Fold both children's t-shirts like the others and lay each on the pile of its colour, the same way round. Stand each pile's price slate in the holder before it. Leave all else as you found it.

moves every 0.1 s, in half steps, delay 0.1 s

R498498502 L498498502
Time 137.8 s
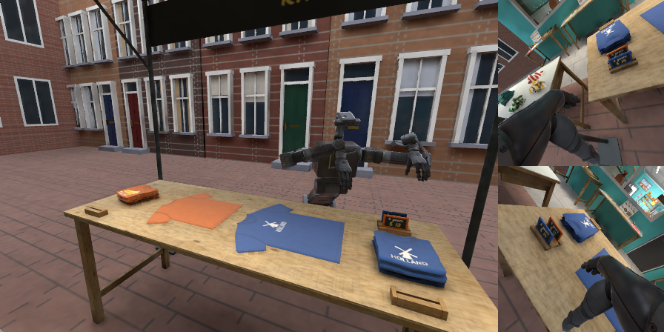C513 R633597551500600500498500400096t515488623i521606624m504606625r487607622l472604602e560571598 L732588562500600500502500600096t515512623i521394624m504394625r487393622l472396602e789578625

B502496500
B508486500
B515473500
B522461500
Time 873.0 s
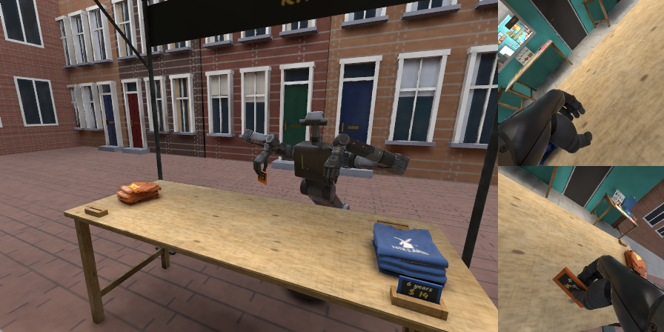C513 R516593592500600500425500434000t516537624i522554625m504551624r488548620l473550609e492543677 L599586532500600500558500581037t515479624i521428625m504427625r487427622l473425610e687565544

B501429542
B501426544
B501426544
B502424544
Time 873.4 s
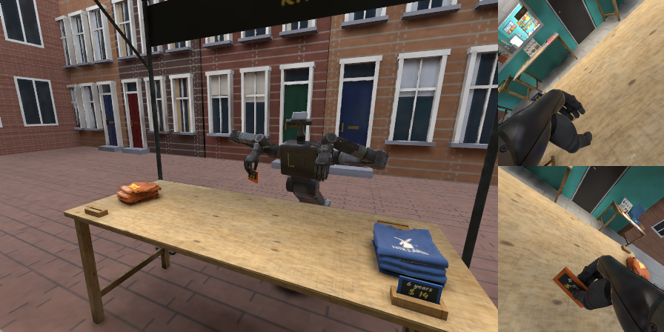C513 R501593598500600500434500425000t516537624i522554625m504551624r488548620l473550609e467543679 L592586549500600500548500588037t515479624i521428625m504427625r487427622l473425610e678565572

Ri498489496m501491495r500498499 B502424545
B501421547
B501422546
B502422545
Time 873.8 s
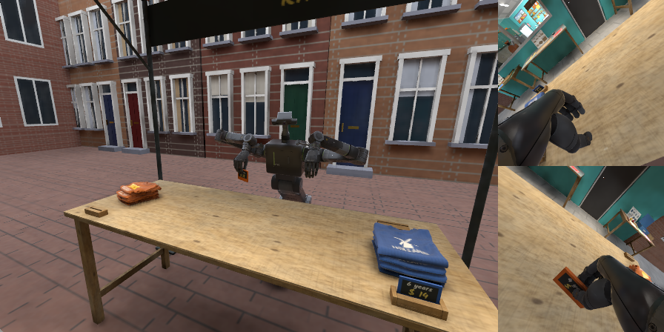C513 R482593603500600500446500416000t516537624i521555625m504551624r488548620l473550609e440543678 L579586568500600500534500594037t515479624i521428625m504427625r487427622l473425610e663565601

B502423546
B501423546
Ri500488495r500499499 B501422546
B502423545
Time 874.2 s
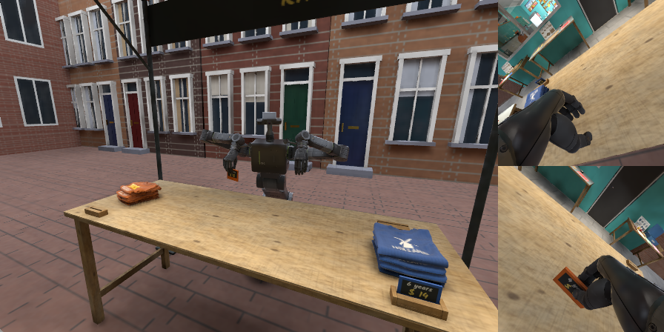C513 R466593605500600500458500409000t516537624i522554625m504551624r488548620l473550609e414543674 L567586583500600500521500598037t515479624i521428625m504427625r487427622l473425610e645565627

B502424545
Ri498490495 B501424545
B501426543
B501428542
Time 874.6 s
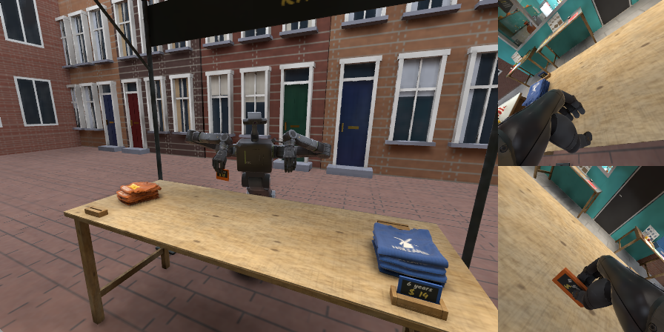C513 R451593604500600500469500405000t516537624i521554625m504551624r488548620l473550609e389543666 L554586595500600500509500600037t515479624i521428625m504427625r487427622l473425610e624565650

B501430541
B501432540
B501433540
B501436538
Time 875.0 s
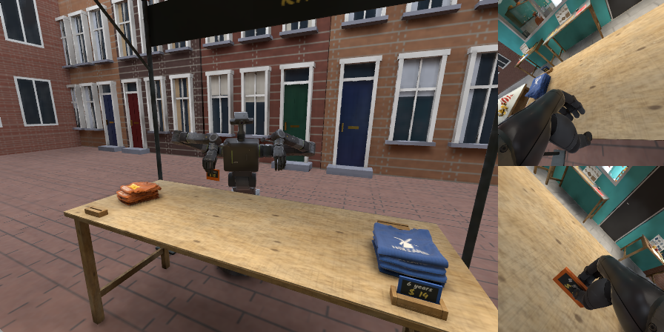C513 R435593602500600500482500402000t516537624i521554625m504551624r488548620l473550609e367543656 L538586606500600500496500600037t515479624i521428625m504427625r487427622l473425610e603565668

B501439536
B501442534
B500444533
B500447531
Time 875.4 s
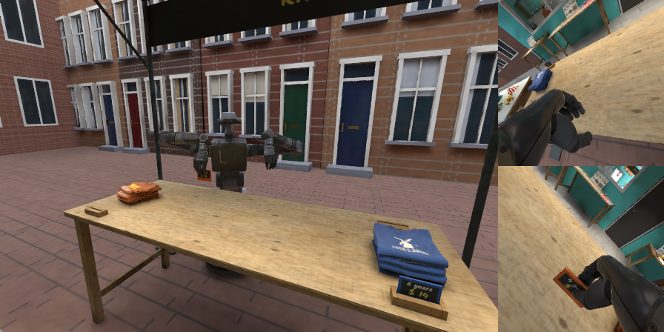C513 R423593598500600500492500400000t516537624i521554625m504551624r488548620l473550609e350543645 L525586613500600500486500599037t515479624i521428625m504427625r487427622l473425610e583565681

B500451529
B500455527
B500458525
B500461523
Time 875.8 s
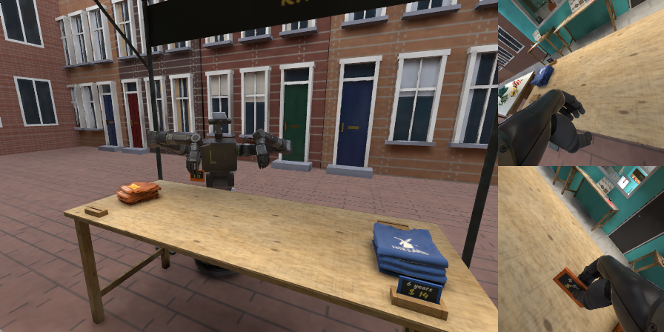C513 R414593595500600500499500400000t516537624i521554625m504551624r488548620l473550609e337543636 L514586617500600500478500598037t515479624i521428625m504427625r487427622l473425610e566565690

B500465520
B500470518
B500473516
B500477514
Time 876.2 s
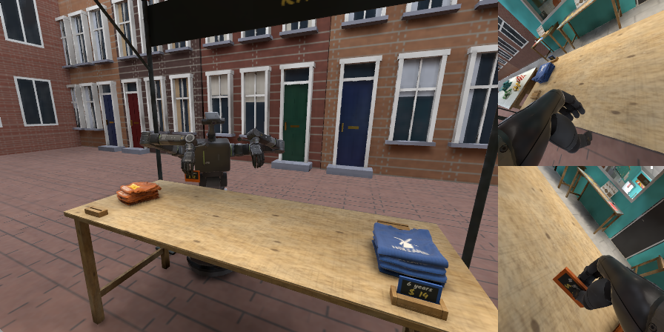C513 R408593593500600500504500400000t516537624i521554625m504551624r488548620l473550609e328543628 L508586620500600500474500597037t515479624i521428625m504427625r487427622l473425610e554565696

B500481511
B500486508
B499490506
Rt497522491i500489496r500499500 B499494504
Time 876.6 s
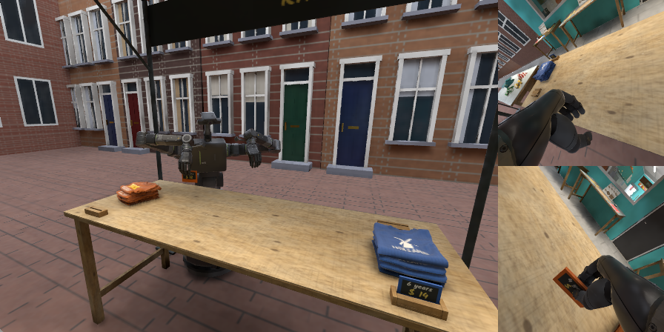C513 R405593591500600500507500400000t516537624i521554625m504551624r488548620l473550609e324543625 L504586621500600500471500596037t515479624i521428625m504427625r487427622l473425610e548565698

hold
hold
hold
R477498495500502500500
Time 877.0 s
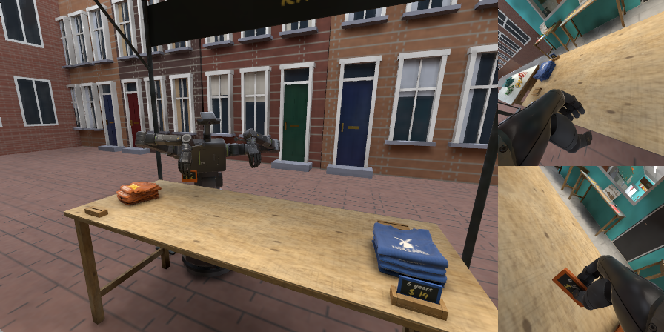C513 R405593591500600500507500400000t515537624i522554625m504551624r487549621l473550609e324543625 L504586621500600500471500596037t515479624i521428625m504427625r487427622l473425610e548565699

R449496487
R432496482500504500500
R426496480500504500500
R422496477500506500500
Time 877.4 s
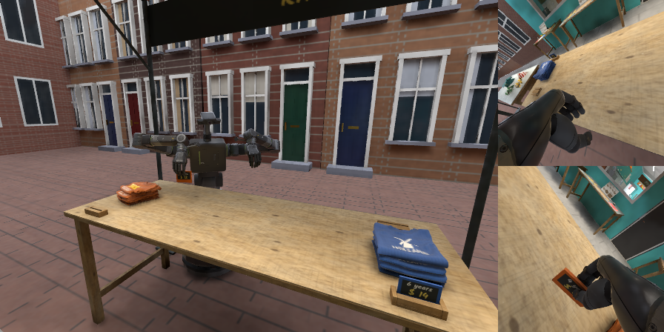C513 R391592587500600500504500400000t515537624i522554625m504551624r487549621l473550609e314547629 L504586621500600500471500596037t515479624i521428625m504427625r487427622l473425610e548565699

R417496474500506500500e442522538
R415496474500506500500e444518543
R411496473500506500500
R407496471500506500500
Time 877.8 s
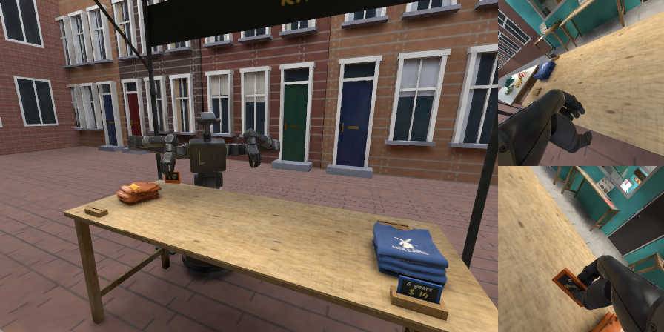C513 R376592582500600500501500400000t515537624i522554625m504551624r487549621l473550609e303552637 L504586621500600500471500596037t515479624i521428625m504427625r487427622l473425610e548565699

R403498468500508500500
R401498468498508500500
R401498468498508500500
R404496466500508500500t498523490i498490496r501497499
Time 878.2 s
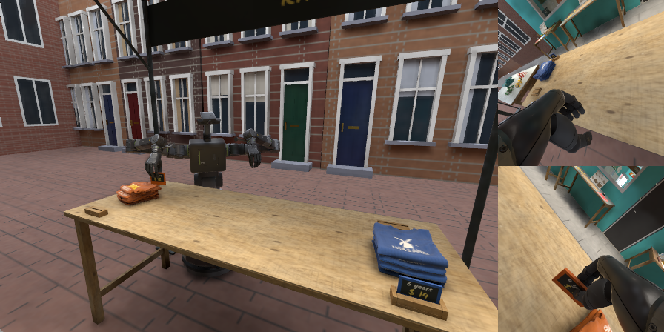C513 R354592574501600500495500400000t515537624i522554625m504551624r487549621l473550609e294559646 L504586621500600500471500596037t515479624i521428625m504427625r487427622l473425610e548565699

R404496466500508500500
R404496466500508502500e480514529
R404498466500508502500e482512526
R406496465498508500500e489506519
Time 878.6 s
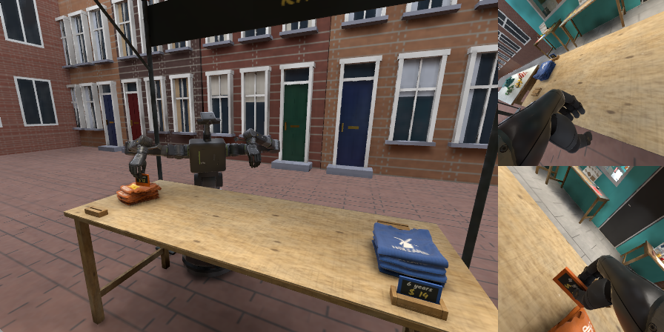C513 R334592566500600500489500401000t516538624i521555625m504551624r488548620l473550609e290562651 L504586621500600500471500596037t515479624i521428625m504427625r487427622l473425610e548565699

R406496465498508500500
R410496465498508500500
R412498465500508500500
R414498464500508500500
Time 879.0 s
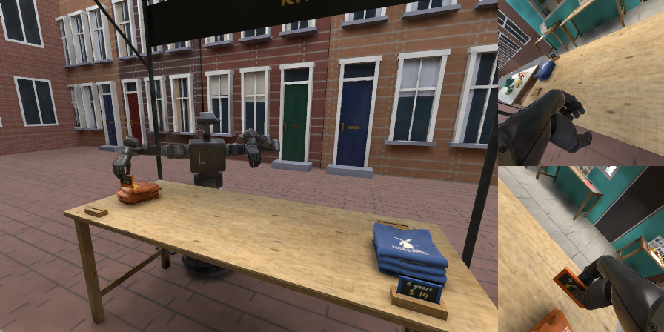C513 R315592559501600500484500401000t516538624i521555625m504551624r488548620l473550609e288564653 L503586621500600500471500596037t515479624i521428625m504427625r487427622l473425610e548565699

R416498464500508502500
R416504464498506502500
R416510462498504502500
R418520462498504500500
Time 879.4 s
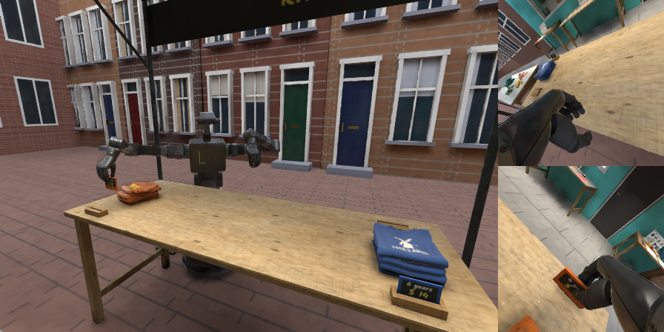C513 R298594550501600500480500402000t516538624i521555625m504551624r488548620l473550609e290564650 L503586621500600500471500596037t515479624i521428625m504427625r487427622l473425610e548565699

R422524463
R436528469498504502500t497522491i499488495e517498478
R451528475500504502500e513498478
R468528483e510500483
